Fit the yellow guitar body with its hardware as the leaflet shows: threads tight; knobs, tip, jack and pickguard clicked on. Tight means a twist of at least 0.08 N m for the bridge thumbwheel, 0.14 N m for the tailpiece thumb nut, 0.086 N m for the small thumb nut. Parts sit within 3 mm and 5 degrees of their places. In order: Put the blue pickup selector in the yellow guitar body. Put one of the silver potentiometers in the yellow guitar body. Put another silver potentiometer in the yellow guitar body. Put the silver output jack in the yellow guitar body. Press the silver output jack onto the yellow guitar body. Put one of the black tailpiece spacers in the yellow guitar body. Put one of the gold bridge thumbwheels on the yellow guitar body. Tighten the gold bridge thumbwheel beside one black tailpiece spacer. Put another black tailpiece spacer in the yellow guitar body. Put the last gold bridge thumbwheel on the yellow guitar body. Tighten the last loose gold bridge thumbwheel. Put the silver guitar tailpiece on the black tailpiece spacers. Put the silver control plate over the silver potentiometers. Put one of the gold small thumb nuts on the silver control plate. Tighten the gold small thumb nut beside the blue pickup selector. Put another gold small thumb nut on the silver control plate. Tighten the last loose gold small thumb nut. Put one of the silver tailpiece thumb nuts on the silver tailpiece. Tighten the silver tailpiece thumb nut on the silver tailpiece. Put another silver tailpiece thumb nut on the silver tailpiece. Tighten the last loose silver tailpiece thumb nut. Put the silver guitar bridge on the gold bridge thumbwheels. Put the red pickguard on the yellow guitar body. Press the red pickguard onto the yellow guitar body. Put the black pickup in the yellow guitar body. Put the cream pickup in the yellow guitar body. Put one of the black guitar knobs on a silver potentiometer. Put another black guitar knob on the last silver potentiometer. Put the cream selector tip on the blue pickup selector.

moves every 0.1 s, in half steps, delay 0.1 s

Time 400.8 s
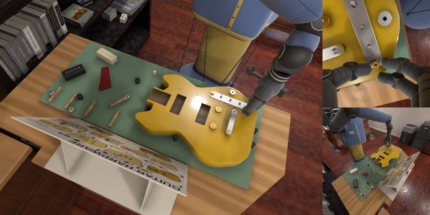C558 R594663354500600500565500576014t500480659i515519660m485515659e514544421

R504498508500404500500m500502501
R502500507501398498500
R502500507500394500500
R499500508500396500500e522460516
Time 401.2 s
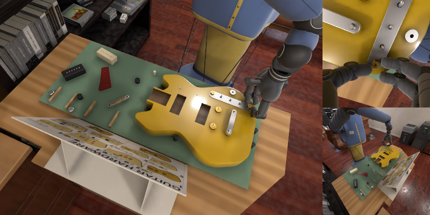C558 R594663355500600500500500600014t500481659i515518660m485517660e516538423

R500500506500426500500
R501496504500468500500
hold
R500498500
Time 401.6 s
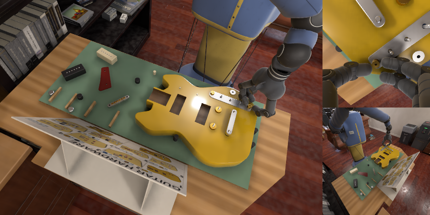C558 R594664357499600500458499591014t500481659i515518660m485517660e520532426

hold
hold
Rt500505500i500495500m500495500
hold
R502498501500502500500t500505500i500495500m500495500
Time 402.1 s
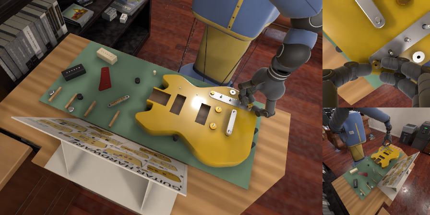C558 R594664356500600500458500591012t500482659i515517660m485516660e520532426

Rt500499499i500495500m500495500
R501498503500502500500i500500499m500495500
R501498503498504499500i500500499m500495500
R502498501498514499500t500504498i500497498m500500499
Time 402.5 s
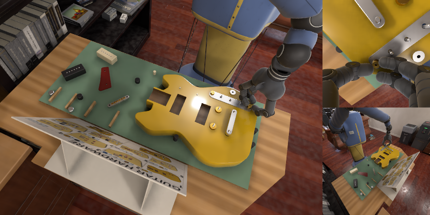C558 R594664356500600500459500591006t500483659i515514661m485510660e520532425

R503498499500528500500t500507497i500494498m500499498
R503498497500558500500t500508496i500493497m500498497
R503498497500588500500t500505498i500495498m500499499
R501498496500604500500t500503499m500501501e477546481
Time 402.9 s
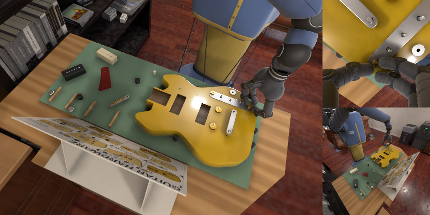C558 R594664356500600500481500598003t500485658i515514661m485507658e518535424

R499498496500604500500t500504498m500501501
R499498497500606500500t500505497i500494497e480542484
R499498497500606500500t500506496m500499499
R496498499500604500500t500507496i500493496m500498499
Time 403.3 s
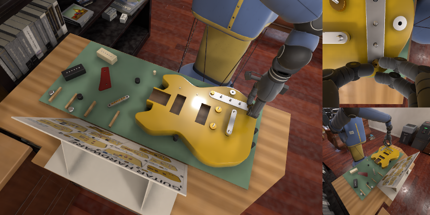C558 R594663354500600500554500584004t500484659i515514661m485508659e513544421

R496498501500604500500e479542488
R495498502500606500500
R496498505500602500500
R498498506500584500500e486530493
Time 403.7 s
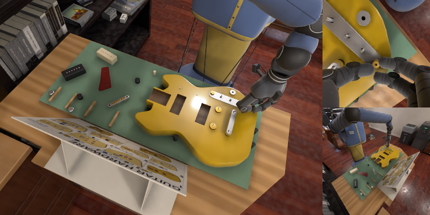C558 R593663353500600500597500524003t500484659i515514661m485506658e509552418

R500498506500544500500
hold
hold
R501498503500500500500
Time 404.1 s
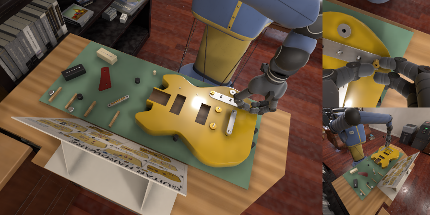C558 R592663353500600500599500485003t500485659i515514661m485506658e507556418

hold
Rt500508496i500491496m500499500
hold
R502498501500500500500
hold
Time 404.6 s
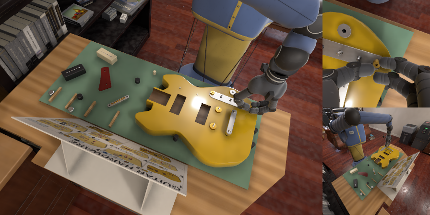C558 R592663353500600500599500484002t500485659i515514661m485505658e507556418

hold
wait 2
R504498501500496500500t500504498i500495498e506492500
R508498503500488500500t500501500i500499500e515474505
R508498503500464500500t500498500i500502500m500502500e522458510
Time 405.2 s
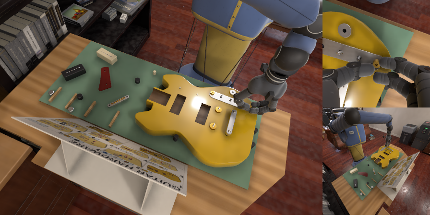C558 R592663353500600500599500486002t500485659i515514661m485505658e507555418

R509498503502438501500t500497500i500503500m500503500e524458511
R509496505500422500500t500496499i500505500m500505500
R507496505500410500500t500496499m500509501
R507496505500402500500i500501500m500509502
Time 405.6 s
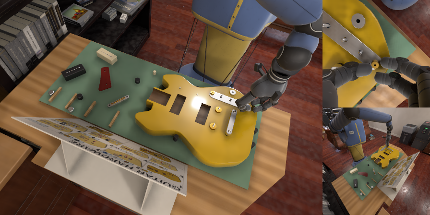C558 R593663354500600500595500532010t500480659i515518661m485509658e512547420

R507498505500402500500t500500499i500500499
R504498506500408500500i500499499e511482506
R504498508500410500500t500502500m500502501
R502498507500404500500
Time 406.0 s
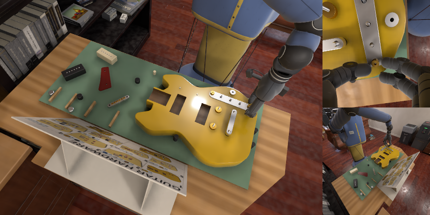C558 R594663354500600501552499585015t500480658i515518660m485516659e515541422

R502498507500398500500e522462516
R501498509501396498500
R501498509501396498500
R500498506500426500500
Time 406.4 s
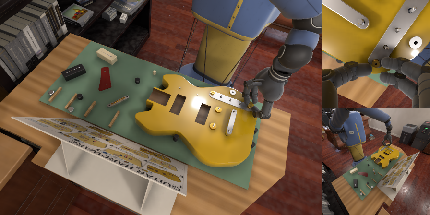C558 R594664356500600501481499598014t500481658i515518660m485517660e520533425

R501498503498468499500
hold
R500498500500500500500
hold
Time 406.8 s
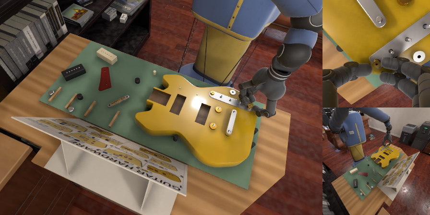C558 R594664356500600500458500591014t500481658i515518660m485517660e522530427

R501498503500500500500t500501500i500498500m500499500
Rt500505500i500495500m500495500
R501498503500502500500i500495500
Rt500504500i500495500m500495500
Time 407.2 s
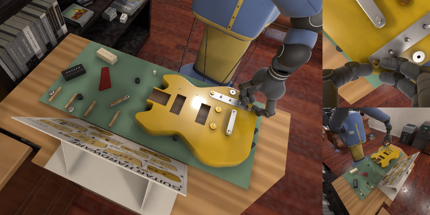C558 R594664356500600501458499591009t500484658i515515660m485515660e522530427

R501498503500502500500t500499500i500500499m500495500e502498501
Ri500500499m500495500
R501498503500502500500t500500499i500498499m500500499
R502498501500510500500t500504498i500496499m500500499
